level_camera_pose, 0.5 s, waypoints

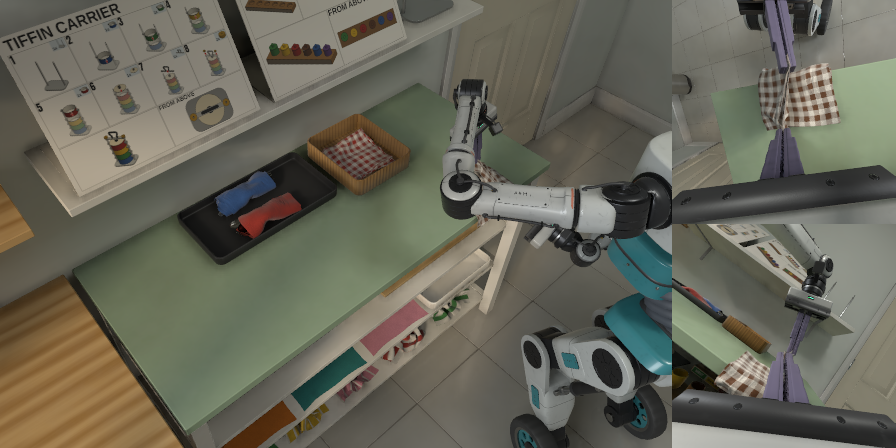R 456 1097 1124, -72 -23 65, 67 -48 57, 4. L 387 1070 1227, 23 96 19, -72 29 -63, 2. Base. Camera 1942, 0 74 67, 100 0 0
R614774531428477565567452557004 L597767557523596519428529437002 B500500500

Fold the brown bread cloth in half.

R609780527422483560550425543005 L591774552526594522429534439000
